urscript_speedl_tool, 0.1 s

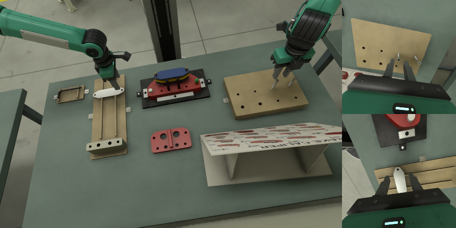R -306 652 504, 0 100 0, 14 0 -99, 54. L 337 617 457, 0 100 0, 99 0 14, 27. Base. Camera 1541, -10 89 45, 99 11 0

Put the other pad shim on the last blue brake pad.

speedl(in_tool([-0.167, -0.014, 0.085, 0.00, 0.00, 0.00]), a=5) # right
rq_move(131) # right
speedl(in_tool([0.000, 0.000, 0.000, 0.00, 0.00, 0.00]), a=5) # left
rq_move(193) # left
set_base([0.000, 0.000, 0.00])
